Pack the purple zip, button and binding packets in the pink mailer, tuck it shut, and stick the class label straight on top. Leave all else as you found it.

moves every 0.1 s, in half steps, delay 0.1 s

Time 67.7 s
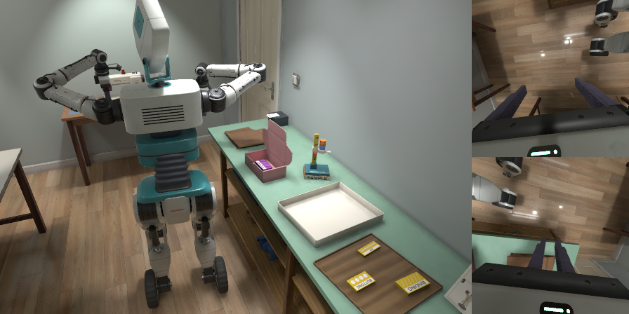C530 R447681693494599514465485592024e524615664 L323656674494599514537515409128e284610606

B551500499
B545500500
B539500500
B531500499
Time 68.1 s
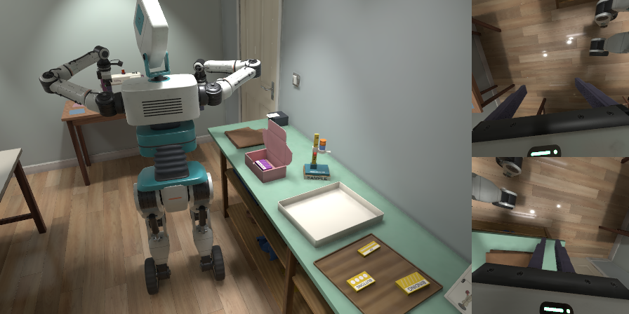C530 R442681718494599514465485592024e519615686 L317656699494599514537515408128e279610629

B523500499
B514500500
B506500500
B501500497
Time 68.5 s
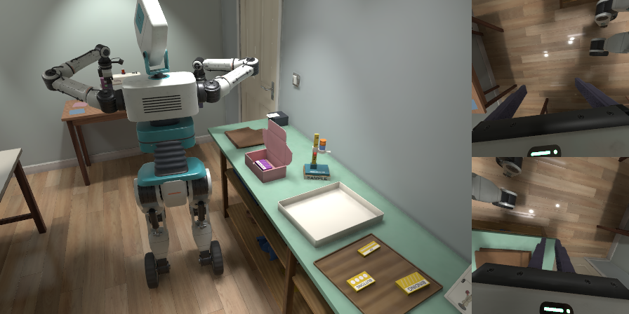C530 R440681726494599514465485592024e516615696 L316656708494599514537515408128e277610640

B499500491
B498500485
B498500478
R503500499 B498500471
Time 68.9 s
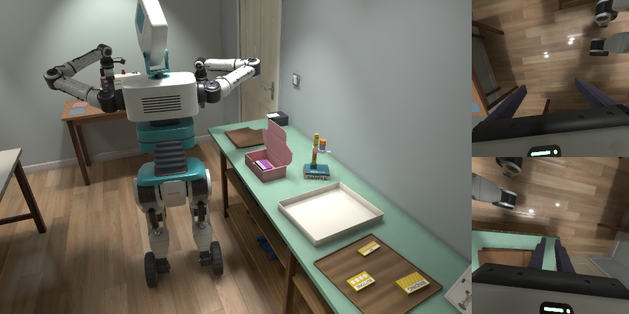C530 R444680724495599515468485594024e518615694 L319656710495599515534516407128e277610643

L502500501 B497500464
B496500459
B496500453
B496500447
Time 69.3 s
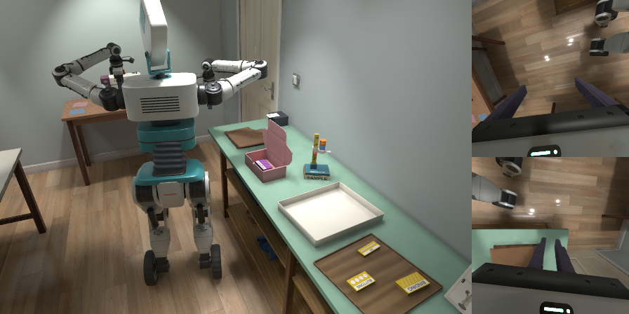C530 R457680718496599515479484597024e527615680 L331656718496599515523515404128e281610655

B495500442
L502500501 B494500438
R501500498 B493501433
B493501429
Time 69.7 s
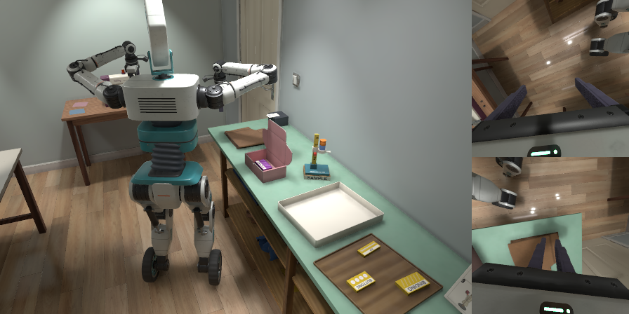C530 R472680708499599515494484599024e537615656 L349656728499599515508515402128e291610675

B493500426
B493500423
B493501421
B493501419
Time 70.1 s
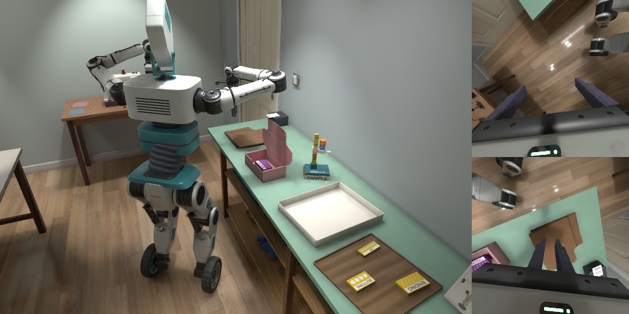C530 R494681685503599515520484597024e543615623 L380656736503599515483515403128e308610697

L500500500 B492501417
B492500416
R501500498 B492500416
B492501417
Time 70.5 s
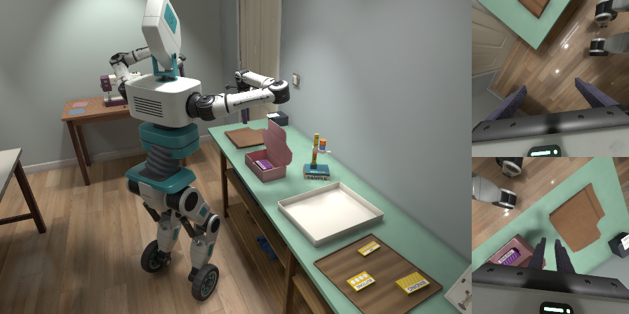C530 R510681657507599514543484589024e541615586 L412656736506599514459515410128e332610716

B492501418
B493501419
B493500421
B493500423
